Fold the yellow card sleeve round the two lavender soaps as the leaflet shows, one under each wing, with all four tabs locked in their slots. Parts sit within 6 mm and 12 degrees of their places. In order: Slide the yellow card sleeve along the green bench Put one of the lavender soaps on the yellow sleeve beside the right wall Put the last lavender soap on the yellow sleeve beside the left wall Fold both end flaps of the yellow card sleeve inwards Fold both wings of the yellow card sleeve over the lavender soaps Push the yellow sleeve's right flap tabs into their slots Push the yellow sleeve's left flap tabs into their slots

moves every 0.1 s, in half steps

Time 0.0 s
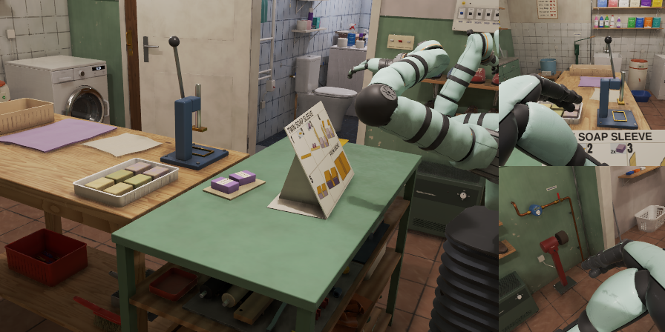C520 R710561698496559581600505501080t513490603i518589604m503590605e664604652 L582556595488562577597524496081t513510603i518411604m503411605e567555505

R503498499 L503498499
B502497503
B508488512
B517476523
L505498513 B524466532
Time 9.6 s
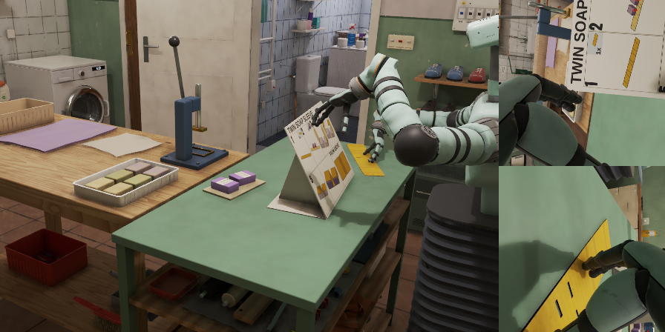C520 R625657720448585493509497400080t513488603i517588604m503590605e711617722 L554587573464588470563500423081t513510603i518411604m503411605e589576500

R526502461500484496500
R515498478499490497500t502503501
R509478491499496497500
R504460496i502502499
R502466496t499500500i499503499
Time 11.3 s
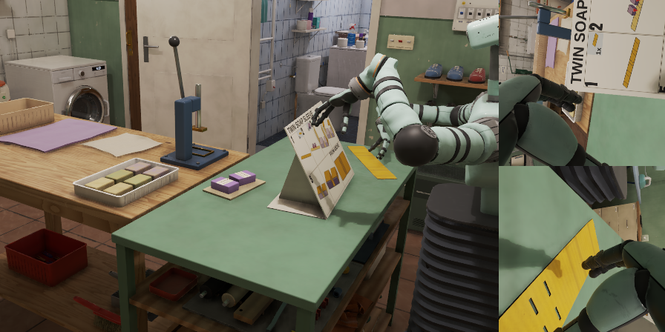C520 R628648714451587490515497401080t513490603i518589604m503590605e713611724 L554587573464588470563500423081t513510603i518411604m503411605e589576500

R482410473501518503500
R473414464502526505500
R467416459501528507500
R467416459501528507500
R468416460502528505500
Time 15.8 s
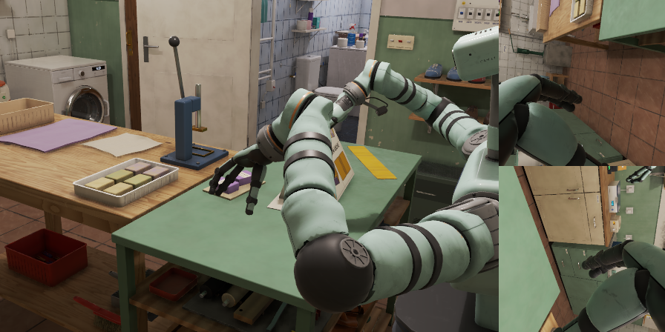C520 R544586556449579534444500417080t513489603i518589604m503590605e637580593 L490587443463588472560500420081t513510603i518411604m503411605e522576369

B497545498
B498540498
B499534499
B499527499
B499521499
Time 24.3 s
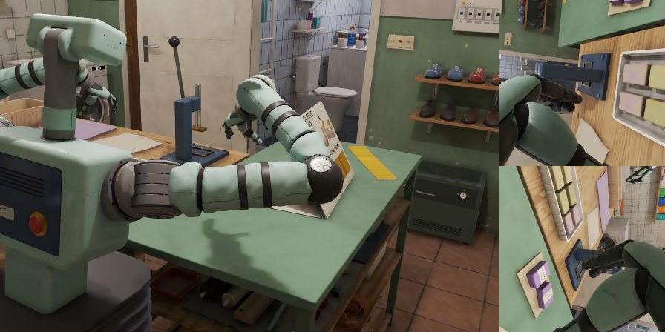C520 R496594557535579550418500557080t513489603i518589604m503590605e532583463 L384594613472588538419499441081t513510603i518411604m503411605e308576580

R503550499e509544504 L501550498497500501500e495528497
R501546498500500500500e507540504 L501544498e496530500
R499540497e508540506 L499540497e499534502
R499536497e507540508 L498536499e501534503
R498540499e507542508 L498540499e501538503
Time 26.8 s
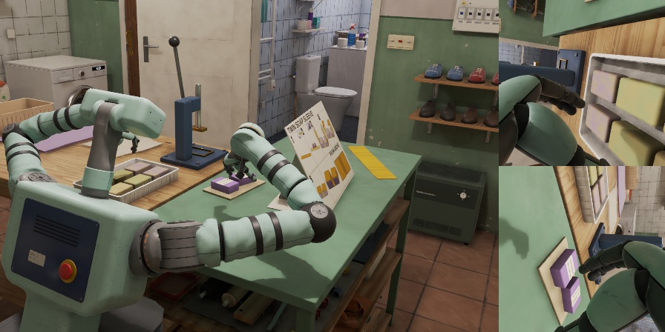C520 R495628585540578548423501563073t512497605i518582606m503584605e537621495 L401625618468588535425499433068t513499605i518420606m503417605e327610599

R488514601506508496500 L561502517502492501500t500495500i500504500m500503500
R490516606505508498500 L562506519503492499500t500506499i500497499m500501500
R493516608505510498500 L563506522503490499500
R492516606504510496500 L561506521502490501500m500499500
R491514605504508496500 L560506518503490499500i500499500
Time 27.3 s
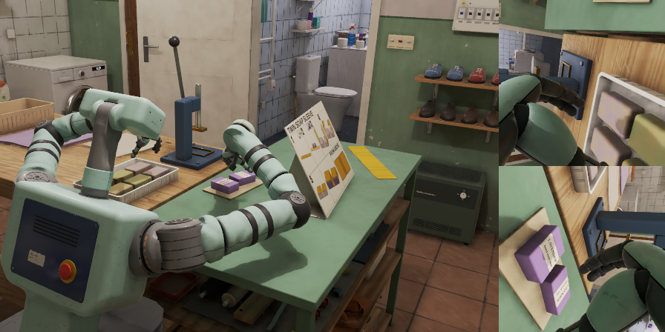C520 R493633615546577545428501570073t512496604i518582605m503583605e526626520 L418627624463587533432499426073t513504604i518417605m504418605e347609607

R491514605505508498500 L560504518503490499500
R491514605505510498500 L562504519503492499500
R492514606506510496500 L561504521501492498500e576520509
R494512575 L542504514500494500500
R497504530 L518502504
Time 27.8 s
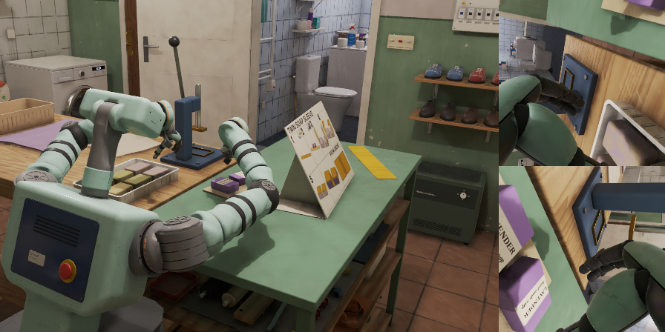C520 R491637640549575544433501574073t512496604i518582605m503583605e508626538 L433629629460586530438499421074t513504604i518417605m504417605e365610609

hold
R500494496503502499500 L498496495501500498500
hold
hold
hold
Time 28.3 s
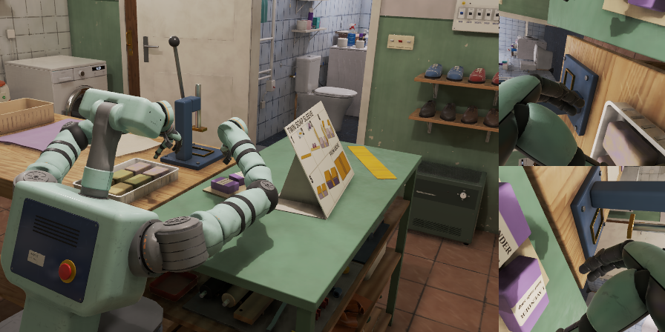C520 R492637640550574544434500575073t512496604i518582605m503583605e508626539 L433629629461587531438500421074t513504604i518417605m504417605e365611609

hold
L499496497
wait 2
R507524504
R514550512
R514554512 L501498498
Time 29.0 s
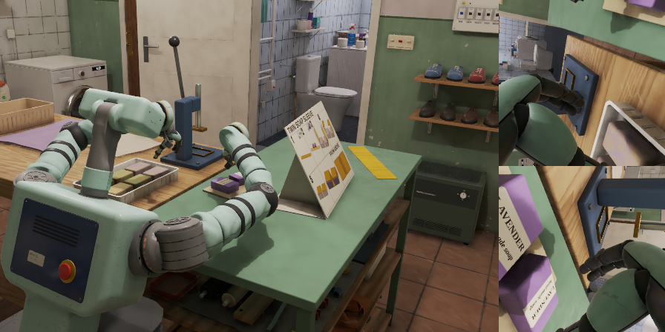C520 R493642642550574544434500575073t512496604i518582605m503583605e508629539 L433629629461587531438500421074t513504604i518417605m504417605e365611609

R508548506
R503538499
R502528496
R500516496
hold
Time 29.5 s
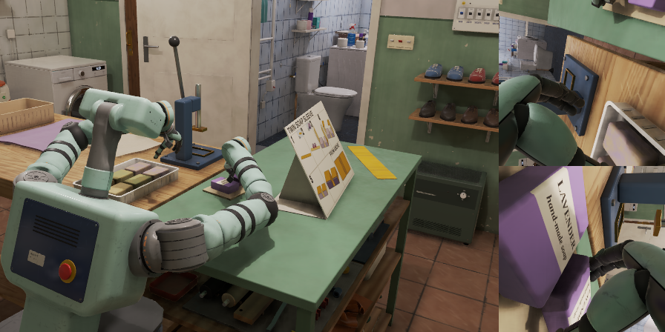C520 R494653643550574544434500575073t512496604i518582605m503583605e508635538 L433629629461587531438500421074t513504604i518417605m504417605e365611609

hold
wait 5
Rt500506500i500494500m500494500
Rt500512500i500489500m500489500
Rt500512500i500488500m500488500
Rt500502500i500499500m500499500
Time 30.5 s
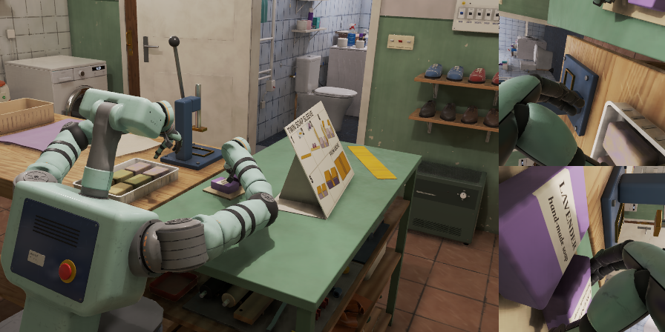C520 R494653643550574544434500575054t512506605i518572605m504573605e508635538 L433629629461587531438500421074t513504604i518417605m504417605e365611609

Rt501507500i500495500m500498500
Rt501513499i500492499m500496499
Rt501517498i500489499m500493499
hold
Rt501517498i499488499m500493500
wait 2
R499458497i500488499m500494499
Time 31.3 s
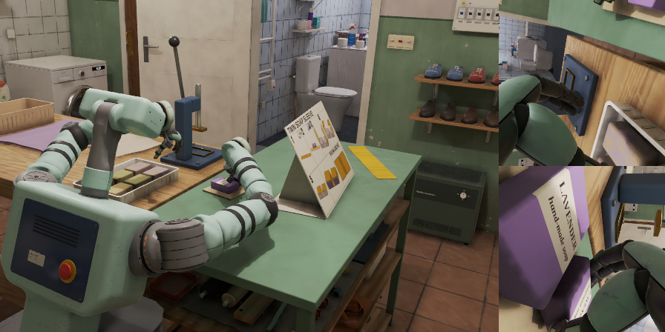C520 R494653643550574544434500575049t513509605i517570605m503571605e508635538 L433629629461587531438500421074t513504604i518417605m504417605e365611609

R500422491500498500500
R500422464
R502438436500496500500
R509458413500496500500t500516498i499489499m500495499
R510478398500494500500 L502496496
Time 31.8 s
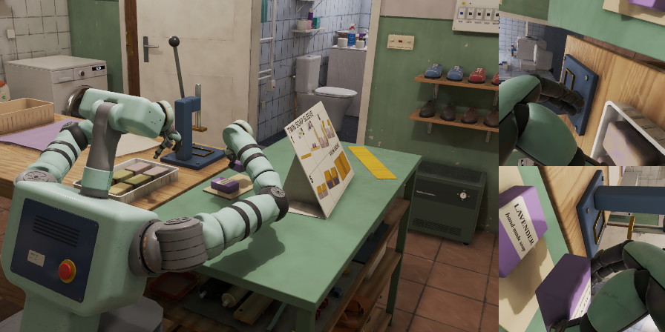C520 R495636631549574546432500573049t513509605i518570605m503571605e516629532 L433629629461587531438500421074t513504604i518417605m504417605e365611609

R510484394499494502500 L512498495
R508486393497494501500 L522500495
R508486393497494501500i500489499 L527500495
R510488394497494501500 L530502493
R509486391497494501500 L552506490
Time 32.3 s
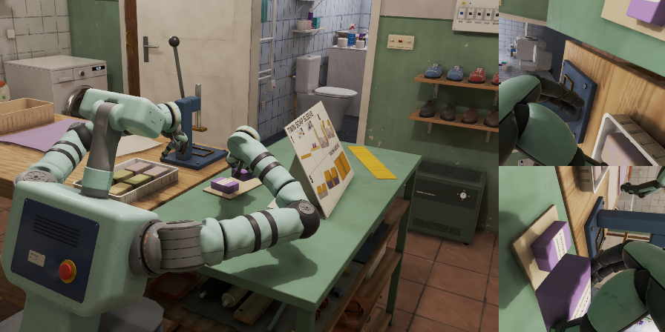C520 R498633601547574549427500569049t513509605i518570605m503571605e532628510 L439630629460587530438499421074t513504604i518417605m504417605e371611609

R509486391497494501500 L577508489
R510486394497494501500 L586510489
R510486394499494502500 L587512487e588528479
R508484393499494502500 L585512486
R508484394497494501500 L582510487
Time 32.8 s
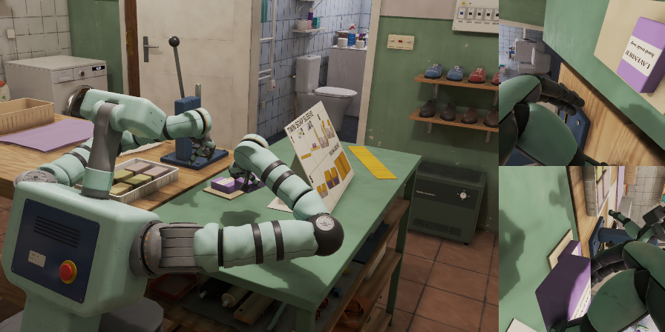C520 R500629572543573552424499564049t513509605i518570605m503571605e539622480 L463633626460587530439499421074t513504604i518417605m504417605e394614603

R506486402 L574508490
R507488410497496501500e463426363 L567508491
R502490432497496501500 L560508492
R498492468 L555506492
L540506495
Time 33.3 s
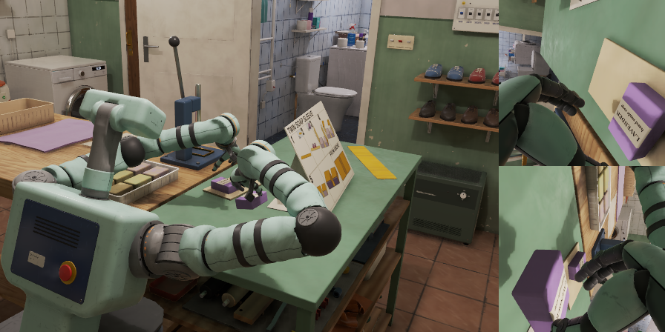C520 R501627552542574553422500562035t513517604i517564605m503567605e529603450 L482636623460587530439499421074t513504604i518417605m504417605e413615591

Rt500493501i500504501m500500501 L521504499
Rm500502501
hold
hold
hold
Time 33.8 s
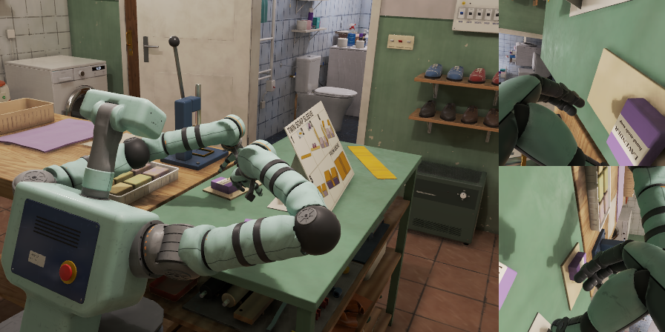C520 R502627553541574553421500562044t513511605i518567606m503568605e529603449 L485637623461587531438500421074t513504604i518417605m504417605e415615589

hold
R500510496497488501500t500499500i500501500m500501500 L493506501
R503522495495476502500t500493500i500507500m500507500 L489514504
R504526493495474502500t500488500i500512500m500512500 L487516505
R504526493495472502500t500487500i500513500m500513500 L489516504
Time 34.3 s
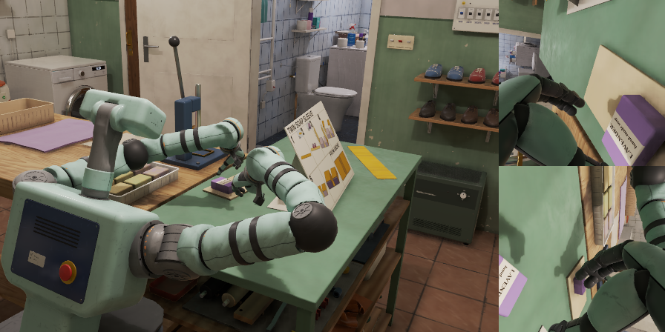C520 R502632552533576555414501550057t513505605i518574606m503575606e527600447 L484640624461587531438500421074t513504604i518417605m504417605e414618591

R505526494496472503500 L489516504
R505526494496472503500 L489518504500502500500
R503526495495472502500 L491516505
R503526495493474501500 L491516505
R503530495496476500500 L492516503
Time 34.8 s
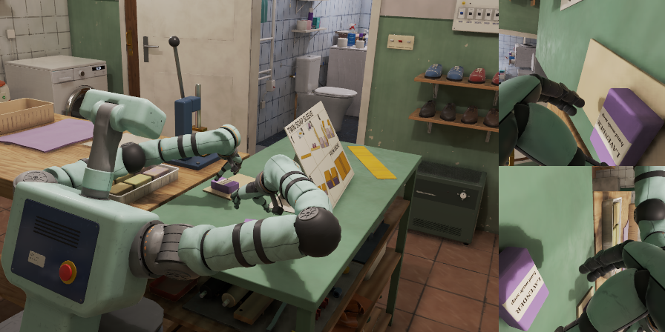C520 R503640551515580558403500526074t513496605i518583606m503583605e530604450 L482645626461587531437500422074t513504604i518417605m504417605e411621593

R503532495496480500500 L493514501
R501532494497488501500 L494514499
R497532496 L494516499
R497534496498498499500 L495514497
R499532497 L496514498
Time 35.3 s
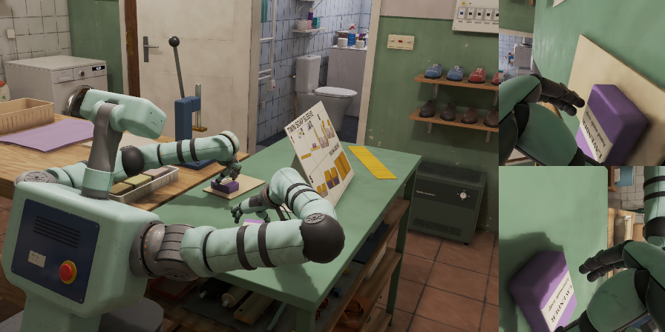C520 R503650551508581558401500515074t513496605i518583606m503583605e532608452 L481650626461587531438500422074t513504604i518417605m504417605e410624595

R498528499 L496514498
R496522498 L496514498
R497512496
hold
L496496498
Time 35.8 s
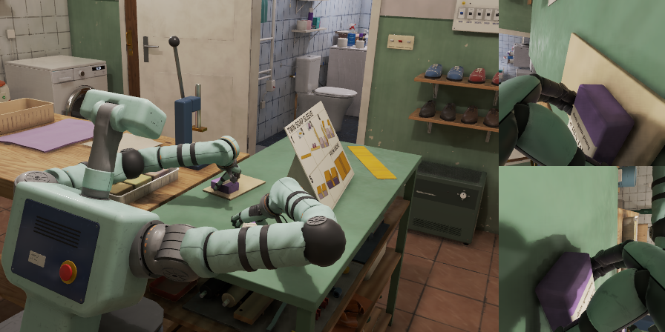C520 R504656550509581558401500515074t513496605i518583606m503583605e533610452 L481653626461587531438500422074t513504604i518417605m504417605e410626595

hold
hold
R498496499
L495496497
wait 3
Rt500504500i500496500m500495500 Lt500494500i500506500m500506500
Rt500510500i500490500m500489500 Lt500488500i500511500m500511500
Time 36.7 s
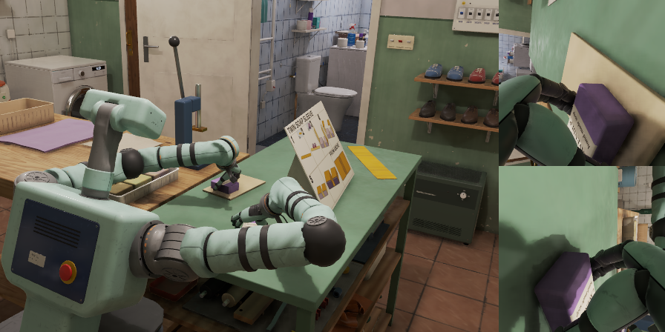C520 R504656551509581558401500515072t513497605i518581606m503582605e533610452 L481653626461587531438500422071t513503604i518419605m504419605e410626595

Rt500510500i500490500m500488500 Lt500488500i500511500m500512500
Rt500509500i500491500m500488500 Lt500489500i500511500m500511500
Rt500508500i500492500m500495500 Lt500494500i500503500m500502500
Rt500502500i500501500m500500499 Lt501486499i500507499m500502499
Rt501512499i500496500m500498499 Lt501476497i500513499m500505499
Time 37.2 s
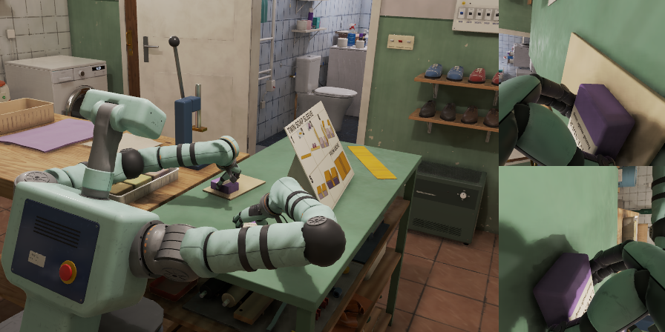C520 R504656551509581558401500515051t513507605i518571606m503571605e533610452 L481653626461587531438500422050t513491605i518429605m504429605e410626595

Rt501521498i500490499m500494499 Li499514499m500507499
Rt501522497i500487499m500492499 Lt501475495i499517498m500511498
Rt501523496i500483498m500488498 Li499518497
Lt502475495
Rt501523495i499484497
hold
R496484498 L496478498
R496462498500502500500 L496448498
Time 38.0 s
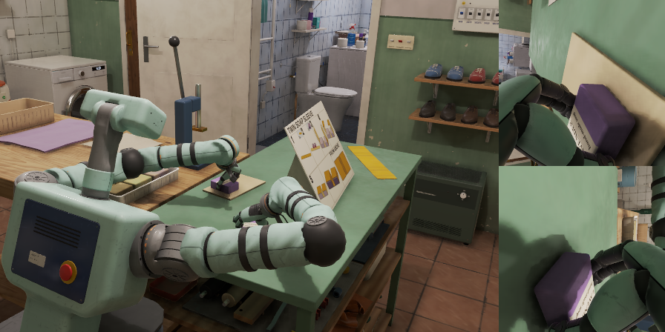C520 R504655551509581558401500515048t513508604i517569605m503569605e533610452 L481652626461587531438500422048t513491605i517430605m503430605e410625595

R495448502500506500500 L485432490500506500500
R490444511503514499500t501524496i500487498m501491498 L465432476500518500500
R487446518503522499500t500523497i500487499 L446446464500530500500
R483452521500524500500t500522497i500488499 L433468456500538500500e417498546
R483458521500524500500t500521497 L426480452500544500500t501475495i500516498m500508499e412506543
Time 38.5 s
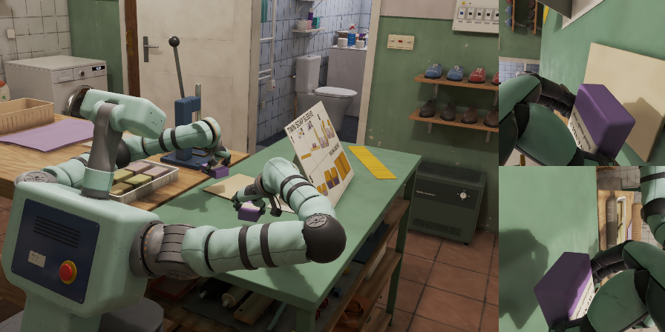C520 R502641554517581556404500530048t513508604i518569605m504569605e534610454 L472638620469586540422501437048t513491605i517430605m503430605e397620603

R486460520500524500500m500492499 L423484449499546502500e413514535
R486458520500524500500 L421484448496544503500e417516528
R483456521500524500500 L422482450496544503500
R486468515500518500500 L422484450499544502500
R493482505502508501500 L422484450499544502500t500477496i500515498
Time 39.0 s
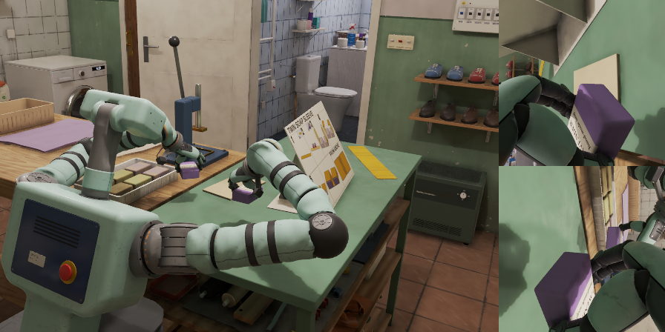C520 R499631560529581551413500549048t513508604i518569605m504569605e537613464 L451634607489586550403501476048t513491605i518430605m503430605e373623610

L423484449497544501500
L423484449497546501500e427526499
R498498499 L441488462498534504500t501477496e445522499
L472494484499516502500i499514498
hold
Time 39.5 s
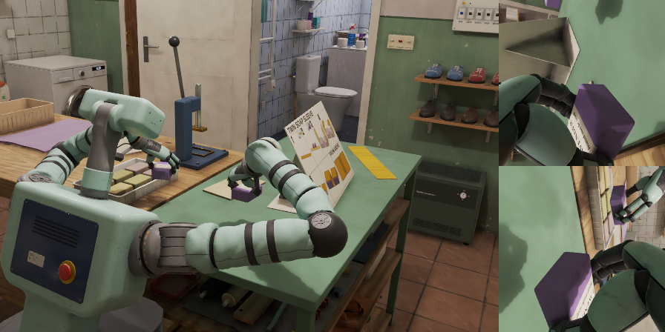C520 R498631560529581551413500550048t513508604i518569605m504569605e537613464 L436631597505586551400501509048t512491605i518430605m503430605e356627611

Rt501522497m500491498 L499498497
hold
R497490496 L497490496e496492498
R496478496501502498500e500492504 L496478496e482464491
R495466493e500482504 L496466496e472442484
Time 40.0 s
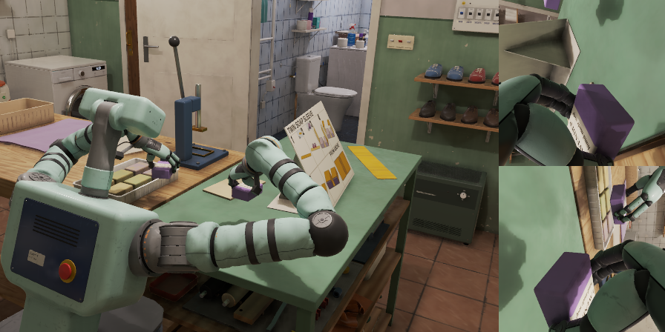C520 R499629560529581551413500550048t513508604i518569605m504569605e537612464 L436629597505586550400500509048t512491605i517430605m503430605e354623610

R495456493501500498500e498472504 L495454493e472432480
R496448496e496468507 L496446496e475428479
R499446497e498470508 L497448496500500500500e481436480
R500450500500500500500e496470507 L498452499e485444481
R498456499e495466502 L498456499501500498500e486448482
